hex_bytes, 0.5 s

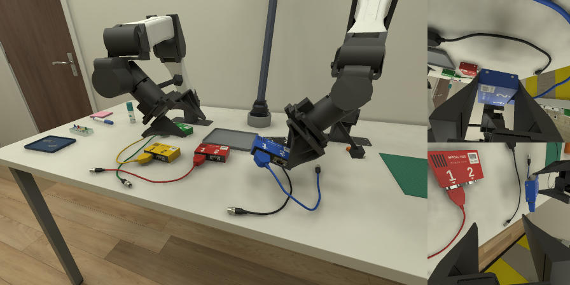R -60 196 500, 67 72 -16, 70 -69 -20, 75. L 180 260 435, -68 71 18, -24 2 -97, 60. Camera 1138, -1 44 90, 100 2 0

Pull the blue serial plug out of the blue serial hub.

6EBB4DAD13D88097AF0007F97F67FF80E7F380856E
